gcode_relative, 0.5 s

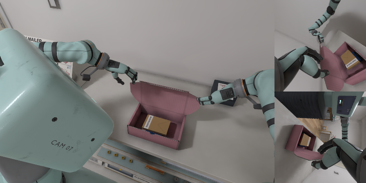R 563 -232 215, 50 50 -71, -71 70 0, 34, tips 13 16 105, 17 63 106, 3 63 105. L 507 72 255, 28 -24 -93, -19 94 -30, 35, tips 12 -15 104, 18 -63 105, 4 -63 105. Base. Camera 20 -184 691, 68 30 -67, 38 -92 -3

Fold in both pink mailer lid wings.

T1 G91 G1 X0.4 Y0.2 Z-0.2
T2 G91 G1 X29.7 Y23.2 Z-22.2 A9.2 B-18.6 C-29.9 S35.0
